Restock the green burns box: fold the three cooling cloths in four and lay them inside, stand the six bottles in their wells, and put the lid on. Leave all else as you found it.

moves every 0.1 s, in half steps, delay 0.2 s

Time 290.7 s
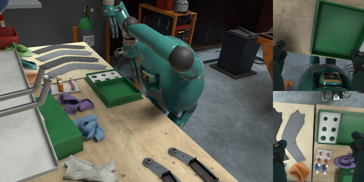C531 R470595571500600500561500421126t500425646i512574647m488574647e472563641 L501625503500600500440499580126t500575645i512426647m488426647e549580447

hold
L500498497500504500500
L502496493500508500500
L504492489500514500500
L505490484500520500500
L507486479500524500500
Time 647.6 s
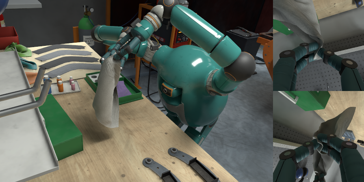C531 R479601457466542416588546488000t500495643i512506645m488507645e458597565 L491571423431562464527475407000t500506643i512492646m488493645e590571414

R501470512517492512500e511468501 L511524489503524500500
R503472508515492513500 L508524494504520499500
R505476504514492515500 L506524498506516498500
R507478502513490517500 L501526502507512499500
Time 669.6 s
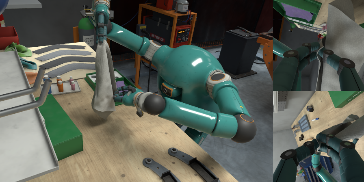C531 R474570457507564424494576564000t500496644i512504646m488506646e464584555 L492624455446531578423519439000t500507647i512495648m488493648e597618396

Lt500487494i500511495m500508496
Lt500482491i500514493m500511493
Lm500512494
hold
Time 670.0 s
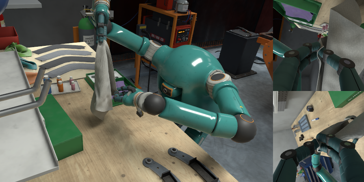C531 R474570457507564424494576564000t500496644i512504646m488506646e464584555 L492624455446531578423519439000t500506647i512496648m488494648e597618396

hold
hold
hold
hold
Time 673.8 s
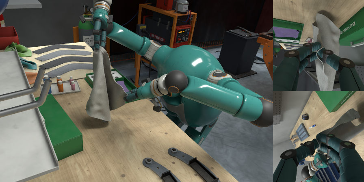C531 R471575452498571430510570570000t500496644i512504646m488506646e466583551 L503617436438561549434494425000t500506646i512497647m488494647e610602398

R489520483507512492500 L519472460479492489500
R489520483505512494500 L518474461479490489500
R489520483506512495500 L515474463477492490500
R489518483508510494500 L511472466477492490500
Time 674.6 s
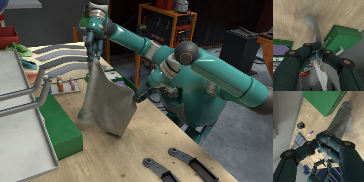C531 R466584445495578438529561574000t500496644i512504646m488506646e469583542 L510606419445582518443479421000t500506646i512497647m488494647e609592401

R490516487506508488500 L503472478478490492500
R493514488506506488500 L503472478477490493500
R493514488506506488500 L501472479477490493500
R493514488506508488500 L500472480478490492500
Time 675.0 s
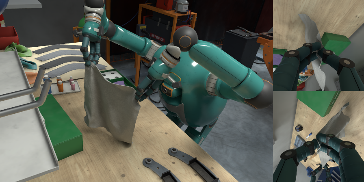C531 R464587443499581442539554575000t500496644i512504646m488506646e471583538 L511600413450587500446469422000t500506646i512497647m488494647e604588403

R493514491504508489500 L498474484481492492500
R494512492505506491500 L497476487482492493500
R495508494505504494500 L498482491485494494500
R498504494502502496500 L498488494489496496500
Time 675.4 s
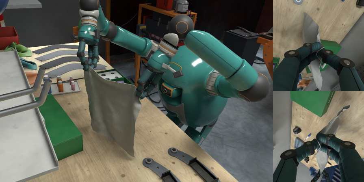C531 R463590440504583445547547574000t500496644i512505646m488506646e473584534 L511594409456588483449460424000t500506646i512497647m488494647e599583405

R499502498500502497500 L498492497
hold
R500500500 L500500500
hold
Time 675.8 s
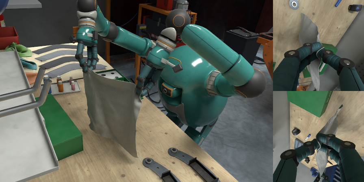C531 R463591440505584447550544575000t500496644i512505646m488506646e474584531 L511591407459588477450457425000t500506646i512497647m488494647e596580407

hold
hold
hold
hold
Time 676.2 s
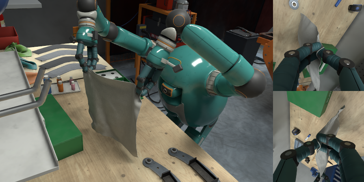C531 R463591439505584447550544575000t500496644i512505646m488506646e474584531 L511592407459588477450457425000t500506646i512497647m488494647e596580407

hold
hold
hold
hold
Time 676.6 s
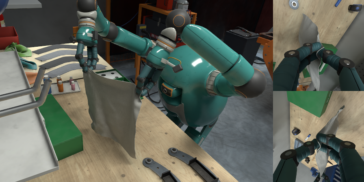C531 R463591440505584447550544575000t500496644i512505646m488506646e474584531 L511592407459588477450457425000t500506646i512497647m488494647e596580407

hold
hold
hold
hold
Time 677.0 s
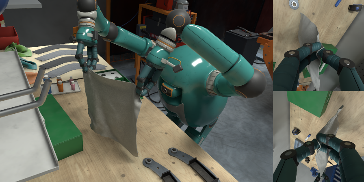C531 R463591440505584447550544574000t500496644i512505646m488506646e474584531 L511592407459588477450457425000t500506646i512497647m488494647e596580407

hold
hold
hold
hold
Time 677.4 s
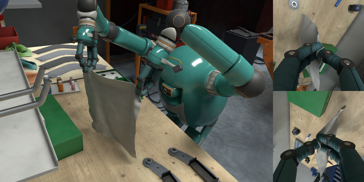C531 R463591440505584447550544574000t500496644i512505646m488506646e474584531 L511592407459588477450457425000t500506646i512497647m488494647e596580407

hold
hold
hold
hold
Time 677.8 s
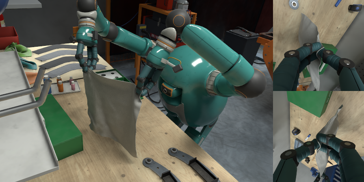C531 R463591440505584447550544574000t500496644i512505646m488506646e474584531 L511592407459588477450457425000t500506646i512497647m488494647e596580407

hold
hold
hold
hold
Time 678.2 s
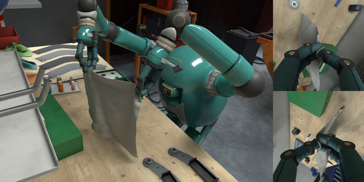C531 R463591440505584447550544574000t500496644i512505646m488506646e474584531 L511592407459588477450457425000t500506646i512497647m488494647e596580407

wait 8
R501506504 L501504504499500498500
R500510510503500500500 L502510509
R502514516 L502514516500498497500
R506518521504502499500 L505518519500498497500
R508522524506502501500 L507522522499500496500
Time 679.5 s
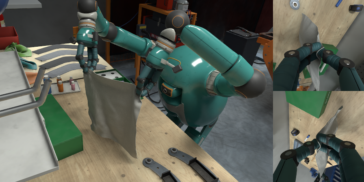C531 R463593441505585447550543575000t500496644i512505646m488506646e473585532 L511593409460588476450457425000t500506646i512497647m488494647e596581407

R510524525506500501500 L510522525501500494500
R511524524507500499500 L512522526502498493500e506496501
R512522526509502498500 L512522526505498494500
R517520525510502500500 L515520526505498494500
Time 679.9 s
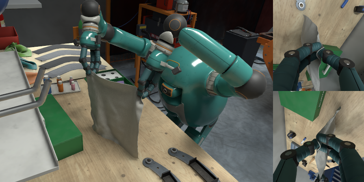C531 R465598446504587450551541576000t500496644i512505646m488506646e469587537 L513598414463590476449459424000t500506646i512497647m488494647e596581406

R520520525512502499500 L518520527507500492500
R520520525512502499500 L518518524507500492500
R520520525510502500500e495498516 L518520524505498494500
R518522524509502498500e495496516 L518520524505500494500
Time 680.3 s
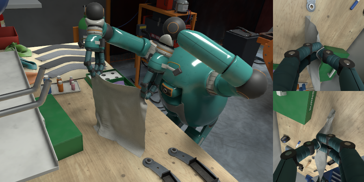C531 R468602452504590457552535578000t500496644i512504646m488506645e467588541 L517602420468592480448465422000t500506646i512498647m488494647e597581406

R518522524509502498500e494502512 L517520525505500494500
R517522522510500500500 L516522523505500494500
R516524523510500500500 L516524523505500494500
R516524523509500498500 L514524522505498494500
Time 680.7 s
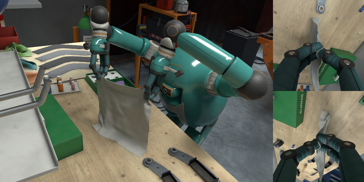C531 R472607457503593463553530579000t500495644i512504646m488506645e466588544 L520607425472594483447470421000t500506646i512498647m488494647e598582406

R516524523509500498500 L516524523504500492500
R517524522509500498500 L514524522504500492500
R517524522509502498500 L514526522505500494500
R516524521510502500500 L514526522505500494500
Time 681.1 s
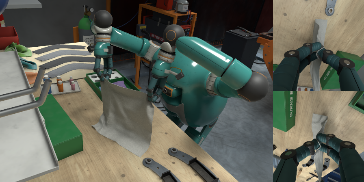C531 R475612463503595470554524581000t500495644i512504646m488506645e464590547 L524612430477596486446475420000t500506646i512498647m488494647e598583405

R516526521510500500500 L514524522505498494500
R514526522509500498500 L514526522505500494500
R514526522509500498500 L514528522505500494500
R516528521510500500500 L514528522505500494500
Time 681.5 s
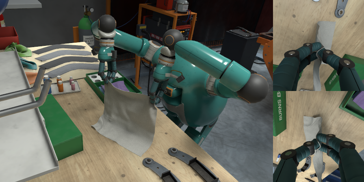C531 R479618467503597476554518582000t500495644i512504646m488506645e463591549 L527618435482598489445481418000t500506646i512498647m488494647e598584405

R515528519510502500500 L515526519505500494500e500500500
R513528520509502498500 L515526519505498494500e502500499
R513528520509500498500 L513528520505498494500e500504497
R513526517507500499500 L511528517505500494500
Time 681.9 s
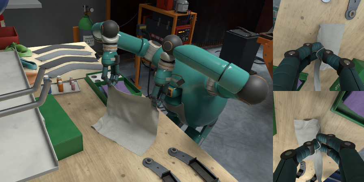C531 R482624472503598483555513583000t500495644i512504646m488506645e462592550 L530624440487599492445486418000t500506646i512498647m488494647e598585404

R511524514507500499500 L509524515504500495500
R509518511507500499500 L507518512505500496500
R506514508 L506514508503500498500
R504508505
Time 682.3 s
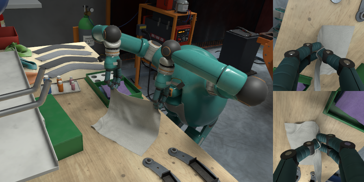C531 R485630476504599489555507583000t500495644i512504646m488506645e461594551 L533630444491600496445492417000t500506646i512498647m488494647e598586404

R501502502 L501502502
hold
hold
hold
R498502497502502499500 L498502497502500499500
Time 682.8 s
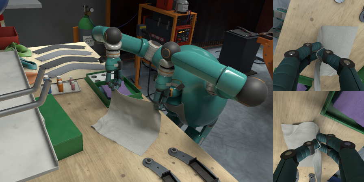C531 R485631477504599489555507583000t500495644i512504646m488506645e461595551 L533631444492600497445492417000t500506646i512498647m488494647e598587404

R495506491503502500500 L495506491503500498500
R493510488504500499500 L493510485505500496500
R491512485506500498500 L491512482506500495500
R488514481506500498500 L490512480505502494500
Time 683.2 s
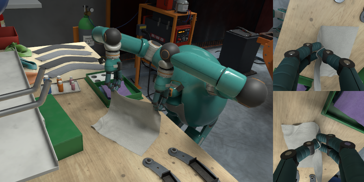C531 R485632476504600491556506583000t500495644i512504646m488506645e461595550 L533632443493600498445495417000t500506646i512498647m488494647e598587403

R488516479506500498500 L488516479505502494500
R487516477507502499500 L488516479506500495500
R487516477507502499500 L488516479508500494500
R488516479506500498500 L488516479508500494500
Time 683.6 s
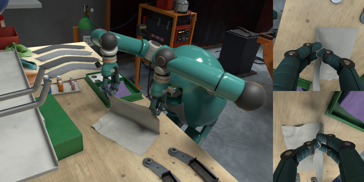C531 R482635472506600496556500583000t500495644i512504646m488506645e462597545 L531635439497600503444501417000t500506646i512498647m488494647e597590402

R488518481506500498500 L487518480506500495500
R487518480504500499500 L487518480505500496500
R488516479504500499500 L488516479505500496500
R490516480 L491518479505500496500
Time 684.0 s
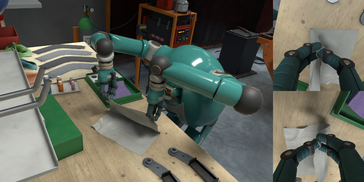C531 R480638467507600501556495582000t500495644i512504646m488506645e464598539 L528639434502600509444508418000t500506646i512498647m488494647e595593402

R488518481502500499500 L490518480503500498500
R487518480502500499500 L488518479503500498500
R488518479502500499500 L488518479503500498500
R490518480502500499500 L490518480503500498500
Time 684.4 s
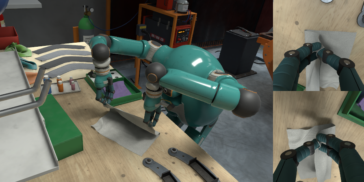C531 R477642463508600503556493582000t500495644i512504646m488506645e466600534 L526642430504599512444512418000t500506646i512498647m488494647e594595401

R488518481502500499500 L490518480503500498500
R488518481502500499500 L490518480503500498500
R490518480502500499500 L490518480503500498500
R488518481502500499500 L490520480505500496500
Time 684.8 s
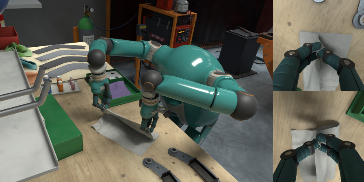C531 R474647458510599505556490582000t500495644i512504646m488506645e468603528 L523647425506599515444516418000t500506646i512498647m488494647e592598400

R488520481504500499500 L490520480e493504501
R488520481 L489520483503500498500
R491518482 L489518483
R489520483500500500500 L491520482502500499500
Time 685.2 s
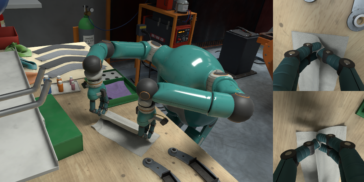C531 R472650454511599507556488582000t500495644i512504646m488506645e471605524 L521651421508598518445519419000t500506646i512497647m488494647e590600400

R489520483 L491520482502500499500
R489520483502500499500 L492520483502500499500
R492518486 L493516485
R494514489 L494514489
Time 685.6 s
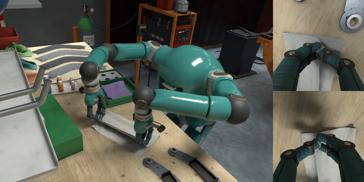C531 R470654450511599508556487582000t500495644i512504646m488506645e474607520 L519655417510598519445522419000t500506646i512497647m488494647e588602400

R497508492 L495510494502500499500
R498504497
R499502498
L500500500
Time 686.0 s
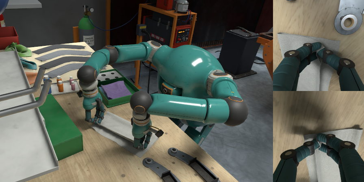C531 R469657448512599508556486582000t500495644i512504646m488506645e476609516 L518658415510597521445523420000t500506646i512497647m488494647e587603400

hold
L500500497
L499500496
R499500498 L498500494
L498500494
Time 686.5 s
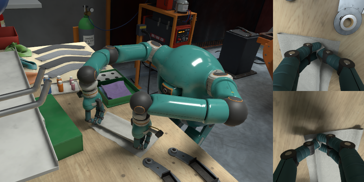C531 R469657448512599508556486582000t500495644i512504646m488506645e476609516 L518658415510597520445523420000t500506646i512497647m488494647e586604400

R499500498 L498502494
L498502494
R499502498 L498500494
L499500496
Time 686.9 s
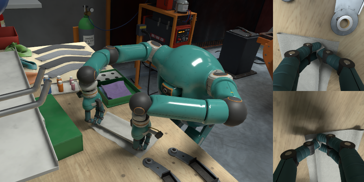C531 R469657448512599508556486582000t500495644i512504646m488506645e477609515 L517658413510597520445523420000t500506646i512497647m488494647e586604400

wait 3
Rt500503498i500498498m500497498 Lt500491495i500505497m500506496
Rt500493500i500507500m500506500 Lt500504498i500493499m500496498
Rt500487502i500513501m500512501 Lt500512499i500486500m500489499
Rt500485502i500514501m500512501 Lt500514500i500484500m500488500
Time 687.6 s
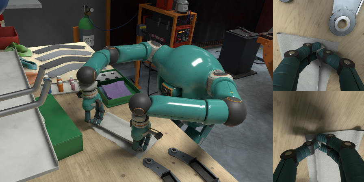C531 R469658447512599508556486582000t500494643i512505645m488507645e477609515 L517658413510597520445523420000t500506646i512496646m488493647e586604400

Ri500510501 Lt500512501
Rt500496501i500504501 Lt500505500i500494500m500496500
Li500499500m500499500
hold
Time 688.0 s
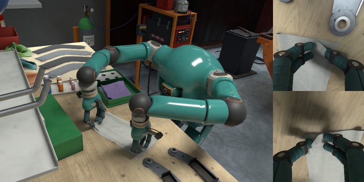C531 R469658447512599508556486582020t500481645i512518646m488518646e477609515 L517658413510597520445523420020t500519646i512482646m488482647e586604400

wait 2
R498500497 L496500495497500502500
R494500492497500502500 L492500493495500504500
R491498485494500505500 L490500490494500505500
R488498484492500506500 L487500487491500507500
R489500483489500506500 L486498485489500509500
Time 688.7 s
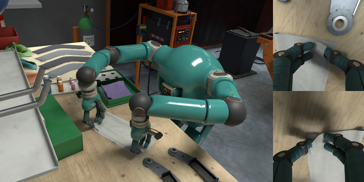C531 R468658447511599507556488582020t500481646i512518647m488518646e477609515 L516658412509598519445520419020t500519645i512482646m488482646e586604400

R488500484488500507500 L487498487489500509500
R489498486491500507500 L489498489491500507500
R494494489492500506500 L488494491492500506500
R495486491494500505500 L489486493
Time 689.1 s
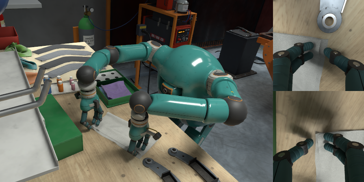C531 R465657442506600499556497583020t500481646i512518647m488518646e477608516 L513658408503599510444510418020t500519645i512482646m488482646e586603400

R495478494494500505500t500499499 L491478495i500499500m500499500
R496476495494502502500 L492476496
R499476498496504501500t500498500i500502500m500502501 L494476499498502501500t500502500i500498500m500498500
R502478499498506501500m500502500 L498478501498506501500
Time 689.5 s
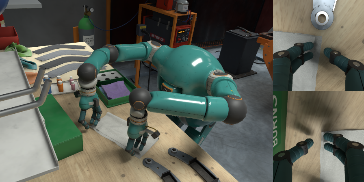C531 R464655441502600495556503583020t500481646i512518647m488518646e476607516 L511655407501600508444507418020t500519645i512482646m488482646e585602401

R506478501500506500500t500497500i500503499m500503500 L500480503498508501500t500503500i500497500m500497500
R507480502502508499500 L498480504497508502500
R507480502500508500500t500497500i500503500m500503500 L496480505497508502500t500503500i500497500m500497500
R508482504500508500500 L498482504498508501500
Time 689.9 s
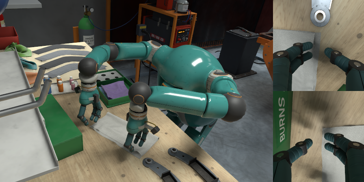C531 R464650440502600493559505580024t500479646i512520647m488520646e476604517 L510650407500600507441505420024t500521645i512480646m488480646e585600401

R511482507500508500500t500497500i500503500m500503500 L496482505498508501500t500503500i500497500m500497500
R513482507502508499500 L498480507497508502500
R515480509500508497500t500497500i500504500m500503500 L496480508497510502500t500503500i500497500m500497500
R516480511499508498500i500503500 L496482508498510501500
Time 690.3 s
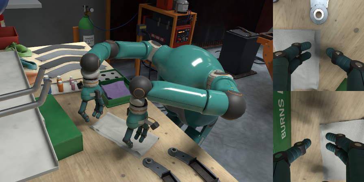C531 R466645441501600493564505576030t500476646i512523647m488523647e476602518 L510646408499600505436503423030t500524645i512477646m488477646e584599402

R517482512500508500500t500497500i500503500m500503500 L496484508498508501500t500503500i500497500m500497500
R520484512502508499500 L497484510498506501500
R519486511502508499500t500498500i500502500m500502500 L499486508498506501500t500502500i500498500m500498500
R515490509 L498488507498506501500
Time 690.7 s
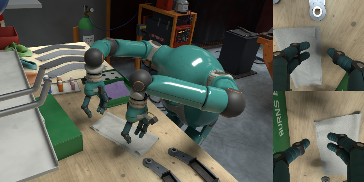C531 R470641444501600493569504572036t500473646i512526647m488526647e475600521 L509642410498600503431501428036t500527645i512474646m488474647e584597403

R511494507500504500500 L498492504498504501500i500499500
R506496505
hold
R500500500
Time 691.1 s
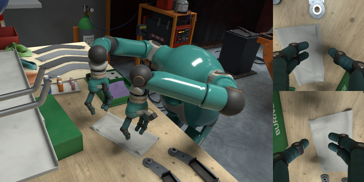C531 R473639446501600493572504569039t500471646i512528647m488528647e474598522 L509639411497600502428499431039t500529645i512473647m488472647e583596403

hold
hold
R507500502499504498500 L496500501500506500500
R516500505500510497500t500499500i500501500m500501500 L491500502500512500500t500501500i500499500m500499500
R525500509502518499500 L487500503500518500500
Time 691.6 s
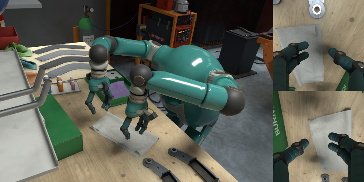C531 R473639446501600493572504569039t500471646i512528647m488528647e473598523 L509639411497600502428499431040t500529645i512472647m488472647e583596403

R531500511502524499500t500498500i500502500m500502500 L482500503503522500500t500502500i500498500m500498500e481496508
R534502511502528499500i500501500 L479502506503528500500t500501500i500499500
R537502512503530498500i500501500 L479502506500530500500t500501500i500499500
R537502509502530496500t500499500i500501500m500501500 L479502506500532500500t500501500i500499500
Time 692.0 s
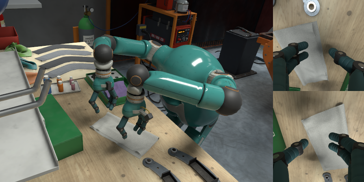C531 R478639448501600493581503559041t500470646i512529647m488528647e472598524 L506639412497600503420499441041t500530645i512471647m488471647e580596404

R536500507502530496500t500499500m500501500 L482502509502532499500m500499500
R533500507500530497500i500501500 L486504511502530499500i500499500
R532502505502532499500 L487504513503530500500
R530504502500532497500e504488499 L487504515503532500500
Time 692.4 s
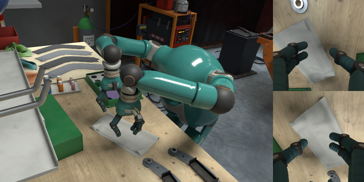C531 R486639450502600495592500539043t500469646i512530647m488530647e472597525 L501640413498600504408500461044t500531645i512470647m488470647e575597406

R528506501500530497500 L488504517500532500500
R527506502499530498500 L489506519500532500500
R528508501499532498500 L489508519502532499500
R527510499500532497500 L491510517502530499500
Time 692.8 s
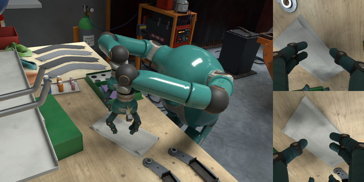C531 R493640451501600494599499513044t500469646i512530647m488530647e473594525 L498641417500600506401500487044t500531645i512470647m488470647e571598408

R527512499500532497500 L491512517502530499500
R524512499500532500500 L491514517500532500500
R520512497500530500500 L490514520500532500500
R519514495499530498500 L490514520502532499500
